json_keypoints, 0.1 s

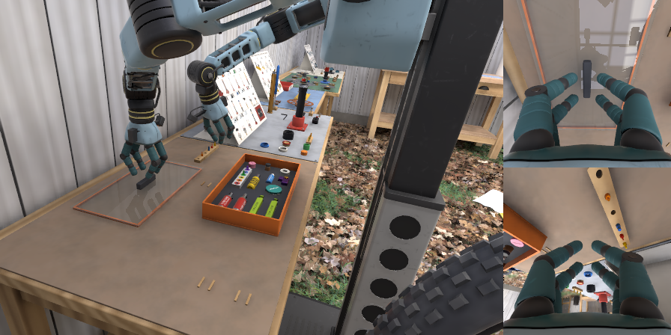R 434 -181 78, -18 -31 -93, 89 -46 -2, 11, tips 19 -14 132, 19 14 131, -19 14 131, -19 -14 131. L 522 103 54, 0 0 -100, -100 -5 0, 26, tips 18 21 131, 19 -21 131, -19 -21 131, -19 21 131. Base. Camera 36 707 422, 28 -86 -42, -94 -34 8
{"right": {"points": [456.1, -143.9, 189.7, 420.5, -174.2, 78.0, 448.2, -188.7, 77.5], "thumb": [18.5, -13.7, 131.5], "index": [18.6, 13.8, 131.0], "middle": [-18.6, 14.2, 131.4], "ring": [-18.6, -14.3, 131.2]}, "left": {"points": [521.6, 103.4, 173.9, 499.0, 102.1, 53.8, 544.7, 104.4, 53.9], "thumb": [18.3, 21.0, 131.2], "index": [18.6, -21.0, 131.2], "middle": [-18.6, -21.4, 131.1], "ring": [-18.6, 21.3, 130.9]}, "base": [0.0, 0.0, 0.000]}

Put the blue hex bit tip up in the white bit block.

{"right": {"points": [495.2, -170.0, 174.5, 462.2, -199.7, 61.9, 489.9, -214.0, 61.9], "index": [18.6, 14.0, 131.5], "middle": [-18.6, 14.1, 131.5], "ring": [-18.6, -14.4, 131.2]}, "left": {"points": [521.6, 103.7, 173.7, 499.0, 102.3, 53.7, 544.7, 104.6, 53.8], "thumb": [18.3, 21.2, 131.3], "index": [18.6, -20.9, 131.2], "middle": [-18.6, -21.9, 131.3], "ring": [-18.6, 21.3, 131.0]}, "base": [-0.1, 0.1, 0.000]}
